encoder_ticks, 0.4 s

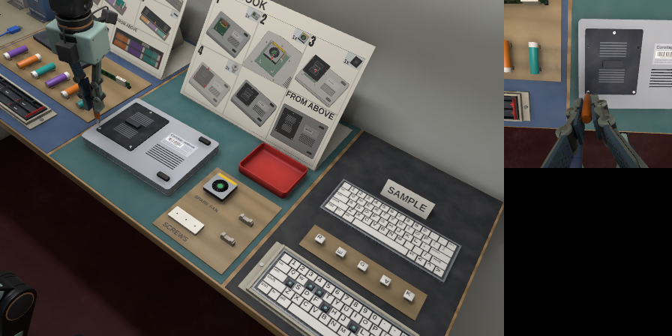R joints -9 28 3 115 -3 37 -5, 456 84 109, 0 -1 -100, 32 -95 1, 11. Torso joints 370. Base. Camera 21 -596 739, 59 35 -73, 59 -80 9
1943,2361,2078,3360,2015,2474,1996,11,370,0,0,2048

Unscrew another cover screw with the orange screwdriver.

2079,2378,2235,3358,1895,2477,1464,6,370,0,0,2048
